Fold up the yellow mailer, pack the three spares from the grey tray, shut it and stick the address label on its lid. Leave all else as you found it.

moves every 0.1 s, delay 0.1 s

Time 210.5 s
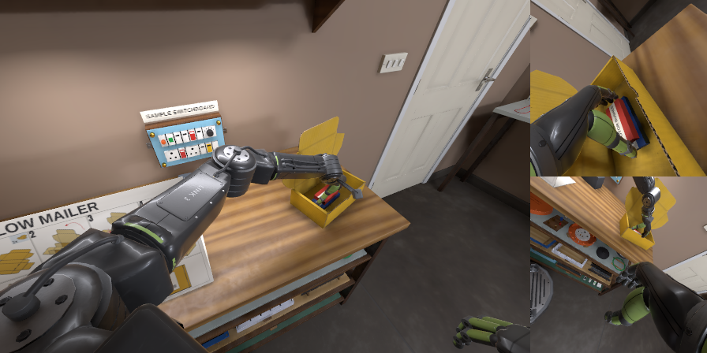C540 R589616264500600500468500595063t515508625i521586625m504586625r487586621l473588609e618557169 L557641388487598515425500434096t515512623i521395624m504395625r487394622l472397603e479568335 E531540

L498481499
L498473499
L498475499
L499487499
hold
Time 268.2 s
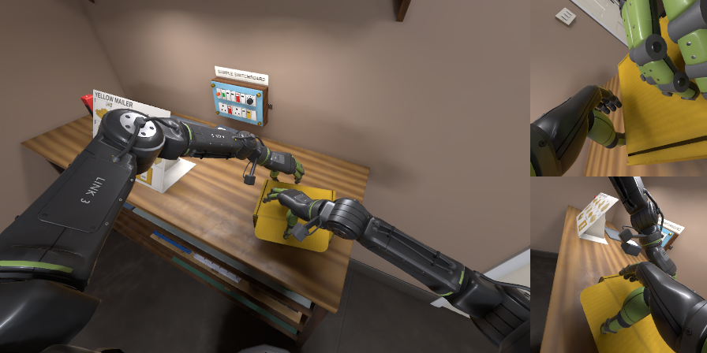C544 R506624337464592513454470584096t516489623i521606624m504606625r488607622l472604602e598599270 L516631379519595524402518508053t515487625i521420625m504420625r488419621l473417609e440551324 E512543

Rt497504501
hold
Lt501499499
hold
Lt502500499
Rt497503500
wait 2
L499499498t501501501
hold
L499499499
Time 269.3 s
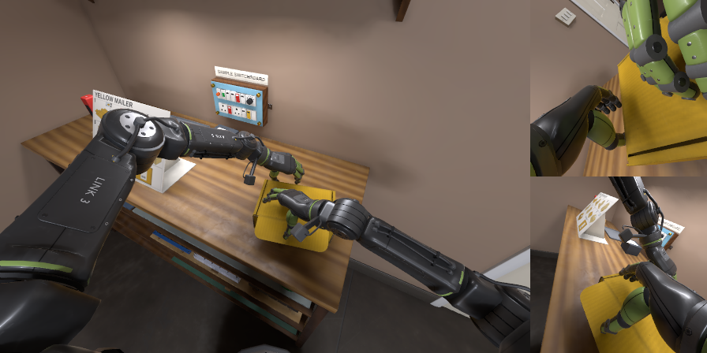C544 R506624337464592513454470584096t515490623i521606624m504606625r488607622l472604602e598599270 L516631379519595524402518508052t515486624i521420625m504420625r488419621l473417609e440551324 E512543

hold
hold
Lt501501500
hold
hold
hold
hold
hold
hold
hold
hold
hold
hold
hold
Lt502500500
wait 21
R500508497505497502500
R500514493508495505500
R501518491508494506500
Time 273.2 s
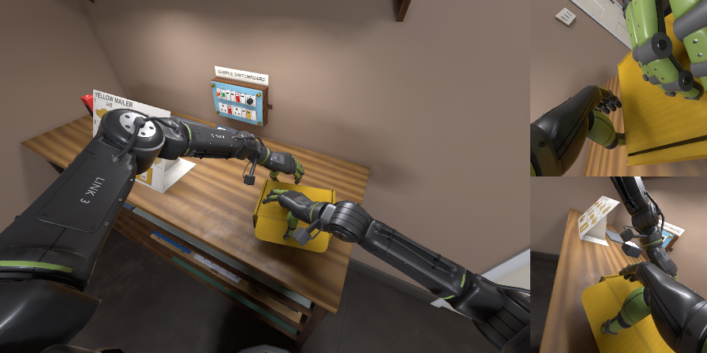C544 R506625337462591516452466581096t514491623i521606624m504606625r488607622l472604602e599600269 L516631378519595524402518508052t515487624i521420625m504420625r488419621l473417609e440551324 E512543

R501518492508494506500
R502514496509496506500 Lt499500500
R503512499510499506500
R504510500511500506500
R504508500511500506500
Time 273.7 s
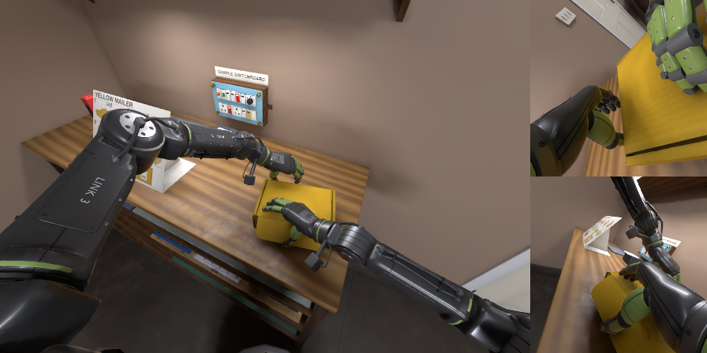C544 R506631335450583526452449571096t515492623i521606624m504607625r488607621l472604602e602604260 L516631379519595524402518508052t515487624i521420625m504420625r488419621l473417609e440551324 E512543

R503505501507500504500
R502502504504501502500
R501501506503501502500
R501499506t494501500
R502494507t493502500
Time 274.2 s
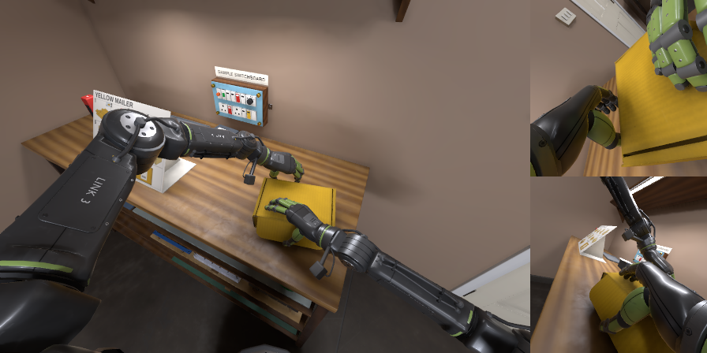C544 R507631336446577533455440567096t518490623i521606624m504606625r488607621l472604602e602607256 L516631379519595524402518508052t514487624i521420625m504420625r488419621l473417609e440551324 E512543

R501489509 Lt501500500
R501485509502503499500t492504500
R502484508502506499500
R502485507502508499500 Lt505499500
R503486507501509499500t493505500
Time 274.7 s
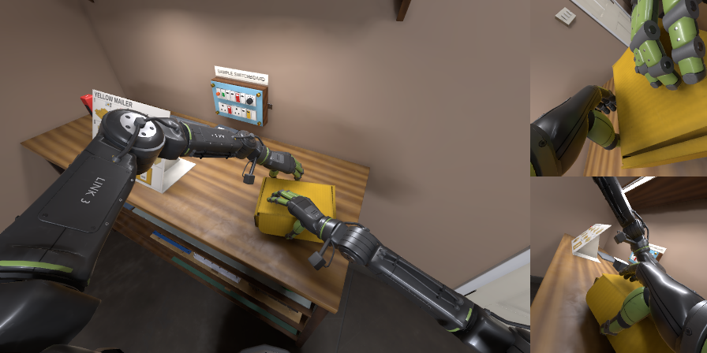C544 R509627340449578536459441569096t515488622i521606624m504606625r488607621l472604602e601608256 L516631379519595524402518508053t512488624i521420625m504420625r488419621l473417609e440551323 E512543

R504489508498512498500 Lt506498500
R504491509495514497500t495504500
R504491510494515496500 Lt505499501
R504491510493516495500t498503501
R505491510493516495500
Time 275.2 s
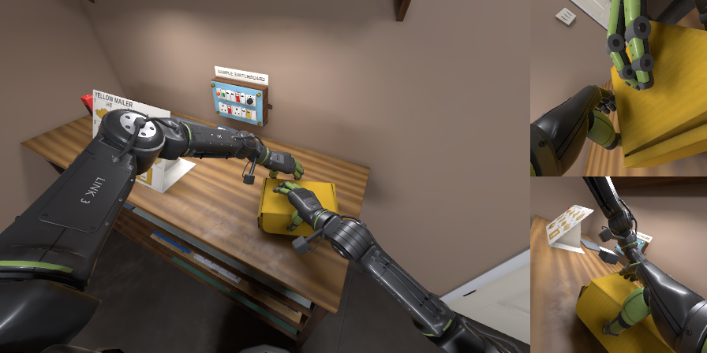C544 R511623344462584540474449582096t512489622i521606624m504606625r488607621l472604602e591616255 L516631379519595524402518508053t515487624i521419625m504420625r488419621l473417609e440551323 E512543

R506491509493516496500t499505501
R507494508492516497500
R507496508491516498500t499507501
R508498509491516498500t499506501e481497518 Li501501500
R508498509491516498500e487492521 Lt503498500
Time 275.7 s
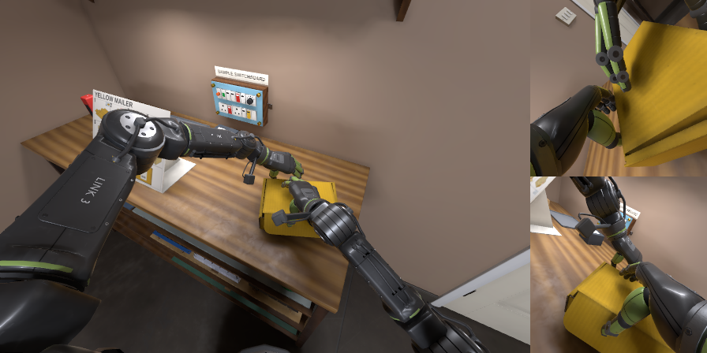C544 R515621348478592533497466594096t513487622i521606624m504606625r488607621l472604602e578619261 L516631379519595524402518508053t515487625i520419625m504420625r488419621l473417609e440551323 E512543

R508498508491516498500t499506501e491488523
R508498508491515499500e489488521
R506497508490509500500t500507501e488490518 Lt503499499
R504496508489504501500
R504497508489502502500t502507501
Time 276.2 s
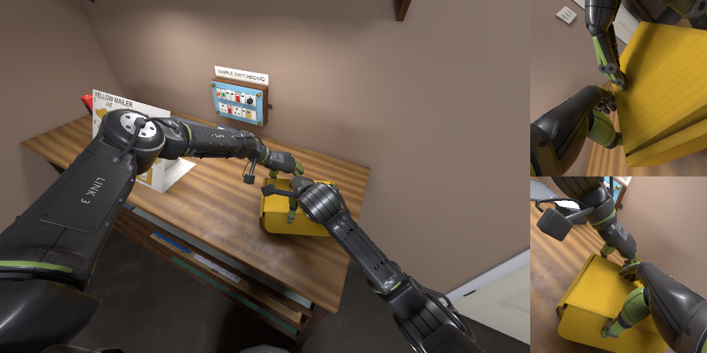C544 R518622351485597517517485597096t513485621i521606624m504607625r488607621l472604602e572614271 L516631379519595524402518507051t516486624i520420625m504420625r488419621l473417609e440551323 E512543

R503496507489501502500t502507502e498485517
R503494506493501502500t502507502e503484516 Li502499500
R503490506497501501500e503487512
R503491505t502507502e501491508 Lt502501501
R502492504 Li502498500
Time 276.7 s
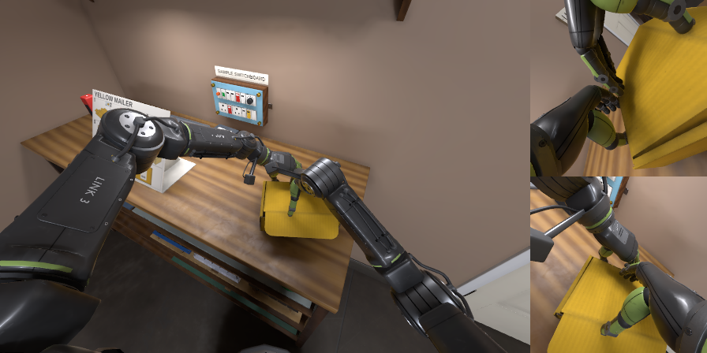C544 R519619353483599503518500598096t515488622i521606624m504606625r488607621l472604602e571607279 L516631378519595524402518508051t517486624i521421625m504420625r488419621l473417609e440550323 E512543

R501495501 Lt500501501
Rt500498501 Li500499500
Rt500496500 Lt498500500
Rm500501500
hold
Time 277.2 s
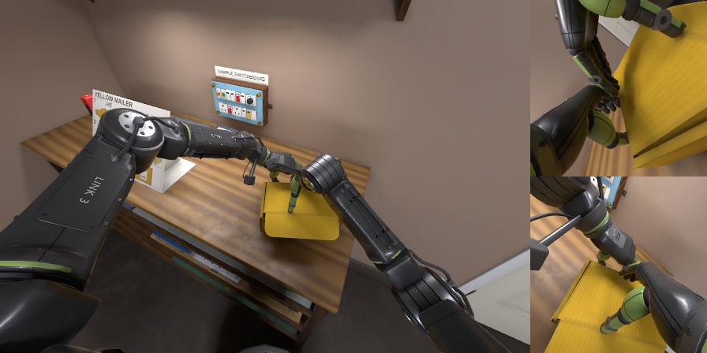C544 R519618354483598503518500598096t515489623i521606624m504605626r488607621l472604602e571606280 L516631378519595524402518508053t517487625i522420625m504420625r488419621l473417609e440550323 E512543

Rm500502499
R500498499 Li499499500
R500497499
Li499500500
hold
Rm501501500
hold
Li501500500
hold
hold
Rm501502500
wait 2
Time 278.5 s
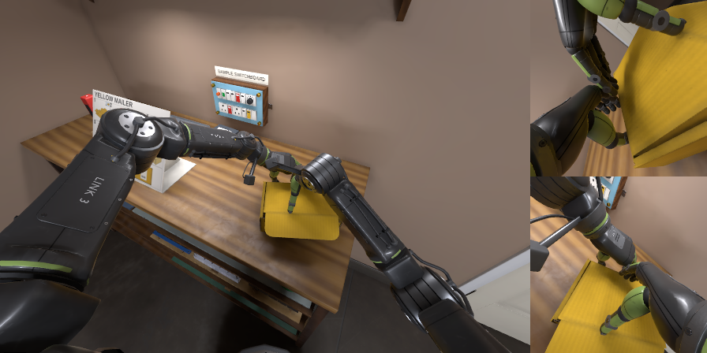C544 R519618354483598503519500598096t516488623i521606624m504607626r488607621l472604602e571606280 L516631378519595524402518508052t515487625i521420626m504420625r488419621l473417609e440550323 E512543

hold
Rm501501500
hold
hold
hold
Li500501501
hold
Li500501500
hold
hold
Rm500501499 Li499499500
hold
Li500498500
hold
hold
Li500499499
Li500500499
hold
Rm501501500
hold
hold
Li501499501
hold
Rm501501500
hold
hold
Li500501500
hold
hold
hold
hold
Rm500501500
hold
Li500500499
hold
hold
Li500499500
hold
hold
hold
Li500499501
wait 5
Li500500499
Rm501501499
hold
hold
Rm501502500
hold
